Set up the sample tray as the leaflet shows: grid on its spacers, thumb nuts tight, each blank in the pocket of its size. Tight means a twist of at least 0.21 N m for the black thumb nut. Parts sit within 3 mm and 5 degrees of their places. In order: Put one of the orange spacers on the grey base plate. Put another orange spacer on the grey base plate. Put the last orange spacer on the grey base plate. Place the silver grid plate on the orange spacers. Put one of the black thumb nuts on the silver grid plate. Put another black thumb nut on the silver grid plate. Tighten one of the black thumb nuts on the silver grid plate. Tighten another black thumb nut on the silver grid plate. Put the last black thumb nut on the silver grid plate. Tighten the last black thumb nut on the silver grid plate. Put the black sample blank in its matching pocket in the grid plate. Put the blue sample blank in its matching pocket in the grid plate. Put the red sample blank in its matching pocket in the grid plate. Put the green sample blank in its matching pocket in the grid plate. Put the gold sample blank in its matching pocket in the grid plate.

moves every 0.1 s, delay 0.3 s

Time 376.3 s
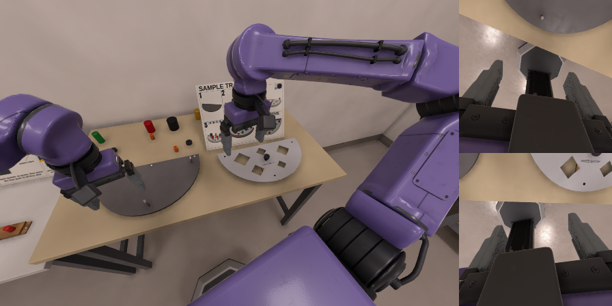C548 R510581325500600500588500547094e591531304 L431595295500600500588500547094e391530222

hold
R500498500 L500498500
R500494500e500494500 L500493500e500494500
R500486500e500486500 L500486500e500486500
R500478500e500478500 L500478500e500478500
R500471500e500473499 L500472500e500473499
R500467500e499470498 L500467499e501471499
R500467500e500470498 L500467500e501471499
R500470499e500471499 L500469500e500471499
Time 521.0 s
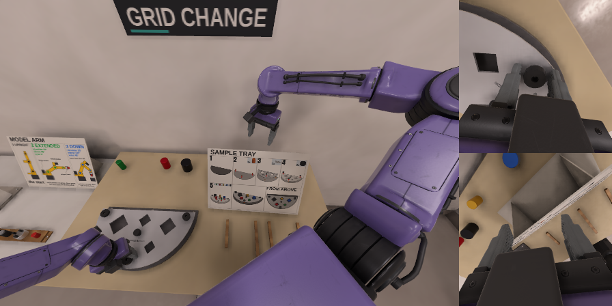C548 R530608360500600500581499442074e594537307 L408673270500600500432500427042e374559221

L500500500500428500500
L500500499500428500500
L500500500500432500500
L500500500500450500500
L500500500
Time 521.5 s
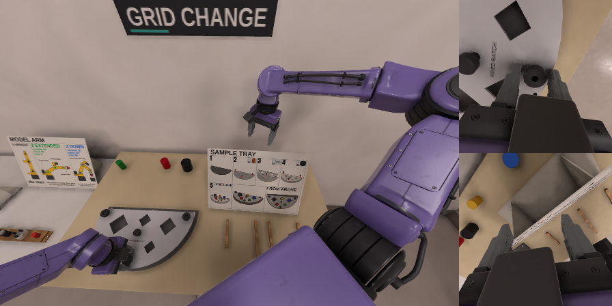C548 R530608360500600500581499442074e594537307 L408673270500600500515500401042e372564217

hold
hold
hold
L500500500500500500500
hold
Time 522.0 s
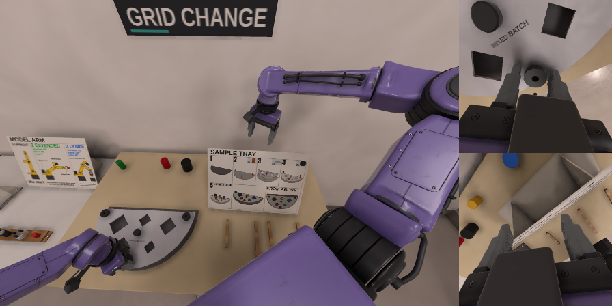C548 R530608360500600500581499442074e594537307 L408673270500600500571500430042e371568213

L500500500500512500460
L500500500500533500460
L500500500500554500460
L500500500500566500500e504484512
L500500500500571500500
L500500500500572500500
L500500499500572500500
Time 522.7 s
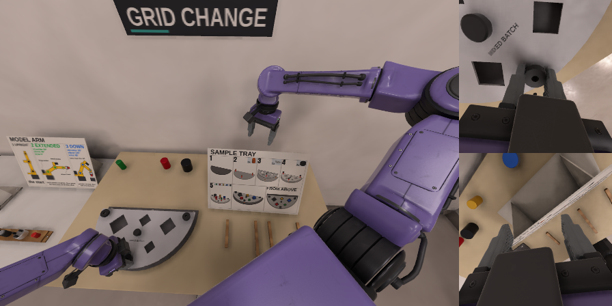C548 R530608360500600500581499442074e594537308 L408674270500600500541500409031e372565216

L500500499500572500500
L500500499500572500500
L500500499500572500500e509483517
L500500499500572500500
L500500499500572500500
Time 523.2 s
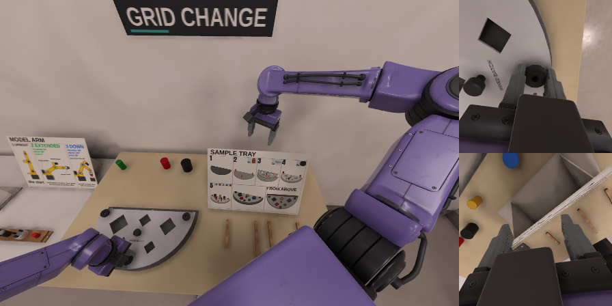C548 R530608360500600500581499442074e594537307 L408674270500600500445500416031e374559221

L500500499500572500500
L500500499500571500500
L500500499500571500500
L500500499500572500500
L500500499500572500500e511486514
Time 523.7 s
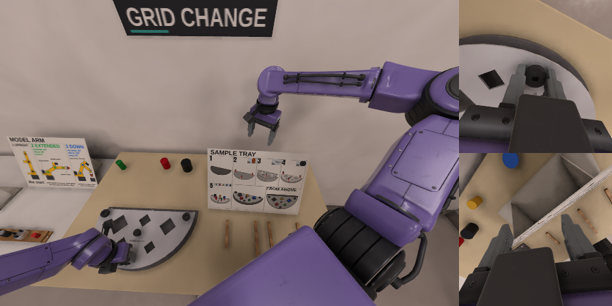C548 R530608360500600500581499442074e594537307 L408674270500600499400500502031e378553227

L500500499500572500500
L499500499500572500500
L499500499500572500500
L499500499500572500500
L499500499500572500500
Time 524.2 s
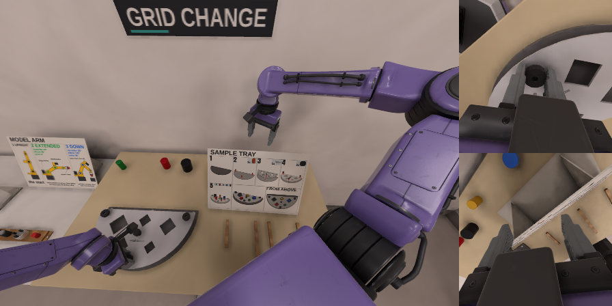C548 R530608360500600500581499442074e594537307 L408674270500600500439500579031e382549232

L499500499500572500500
L499500499500572500500
L499500500500572500500e510493510
L499500500500572500500
L499500500500572500500
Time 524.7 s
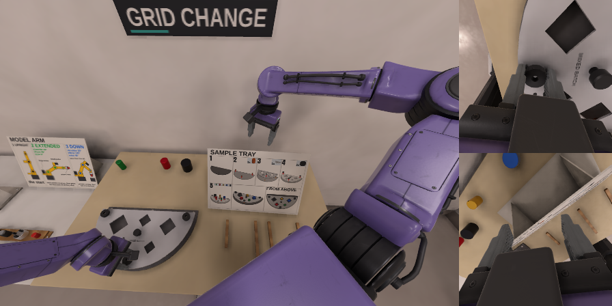C548 R530608360500600500581499442074e594537307 L408674270500600500544500590030e386545237

L500500500500572500500
L500500500500559500500
L500500500500538500500
hold
hold
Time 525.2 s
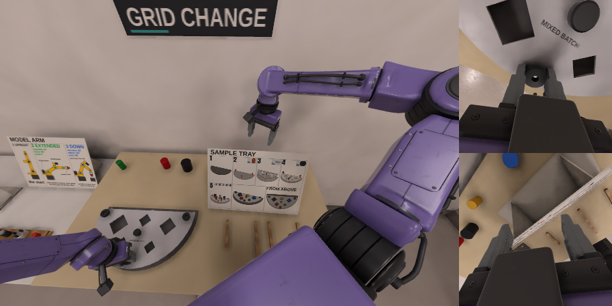C548 R530608360500600500581499442074e594537307 L407674270500600500599500511030e389543240

hold
hold
L500500500500478500515e500500500
L500500500500456500512
L500500500500437500500
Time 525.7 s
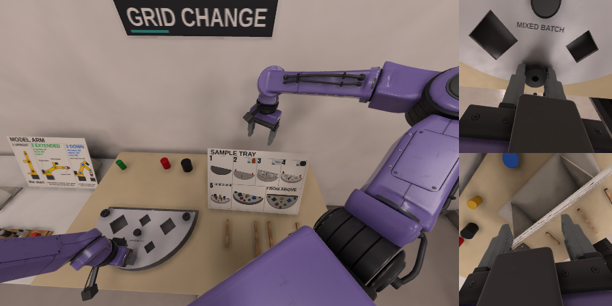C548 R530608360500600500581499442074e594537308 L408674270500600500599500488031e389542240

L500500500500430500500
L500500500500429500500e494504494
L500500500500428500500
L500500500500428500500
L500500499500428500500
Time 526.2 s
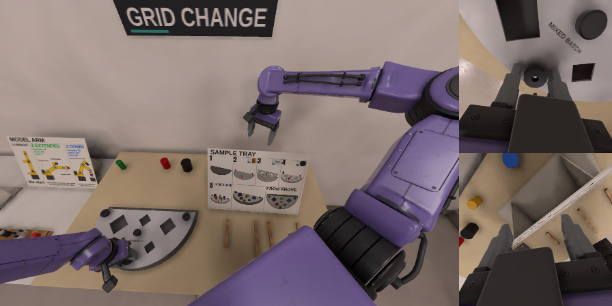C548 R530608360500600500581499442074e594537307 L408674270500600499580500560043e388544239

L500500500500428500500
L500500500500428500500
L500500500500428500500
L500500500500428500500
L500500500500428500500
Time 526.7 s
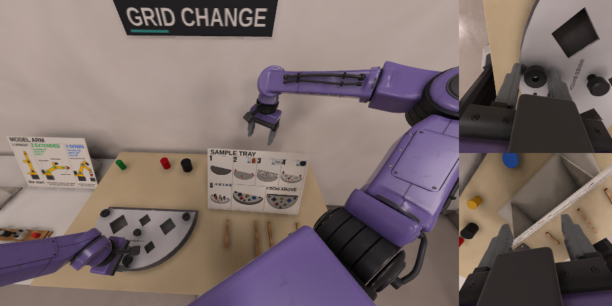C548 R530608360500600500581499442074e594537307 L408674270500600499492501600043e384546235

L500500500500428500500e491509489
L500500500500428500500
L500500500500429501500
L500500500500429501500
L500500500500429501500
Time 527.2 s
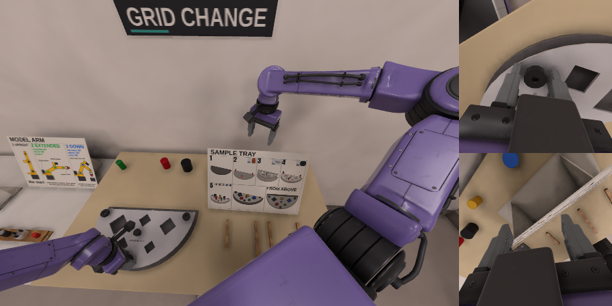C548 R530608360500600500581499442074e594537308 L408674270501600499412501547043e380550230

L500500499500428500500
L500500499500428500500
L500500499500428500500
L499500500500428500500
L500500500500428500500
